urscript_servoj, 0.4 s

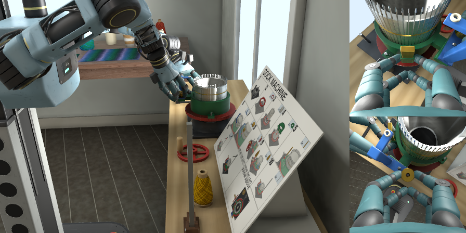R joints 121 5 -120 105 -89 46 -23, 439 84 895, 34 23 -91, 56 -83 0, 20, tips 19 -18 130, 19 18 131, -19 6 126, -19 -6 126. L joints 77 73 -93 115 -87 37 -110, 499 189 854, 39 -55 -74, -82 -57 0, 19, tips 19 17 130, 19 -18 130, -19 -4 125, -19 4 125. Torso joints 623. Base. Camera 446 -1002 1321, -2 91 -42, 100 0 -4
servoj([2.1131, 0.0821, -2.0871, 1.8411, -1.5509, 0.8083, -0.4078]) # right
rq_move(209) # right
set_thumb([0.019, -0.018, 0.130]) # right
set_index([0.019, 0.018, 0.131]) # right
set_middle([-0.019, 0.006, 0.126]) # right
set_ring([-0.019, -0.006, 0.126]) # right
servoj([1.3478, 1.2724, -1.6174, 2.0003, -1.5099, 0.6499, -1.9173]) # left
rq_move(211) # left
set_thumb([0.019, 0.017, 0.130]) # left
set_index([0.019, -0.018, 0.130]) # left
set_middle([-0.019, -0.004, 0.125]) # left
set_ring([-0.019, 0.004, 0.125]) # left
set_torso([0.623])
set_base([0.000, 0.000, 0.0000])

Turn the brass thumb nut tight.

servoj([2.1481, -0.0069, -2.0906, 1.8182, -1.5644, 0.8798, -0.1094]) # right
rq_move(198) # right
set_thumb([0.019, -0.021, 0.130]) # right
set_index([0.019, 0.022, 0.130]) # right
set_middle([-0.019, 0.009, 0.126]) # right
set_ring([-0.019, -0.009, 0.126]) # right
servoj([1.3500, 1.2702, -1.6172, 2.0028, -1.5174, 0.6502, -1.9065]) # left
rq_move(245) # left
set_thumb([0.019, -0.020, 0.107]) # left
set_index([0.019, 0.033, 0.076]) # left
set_middle([-0.019, 0.032, 0.089]) # left
set_ring([-0.019, -0.033, 0.089]) # left
set_base([0.000, 0.000, 0.0001])
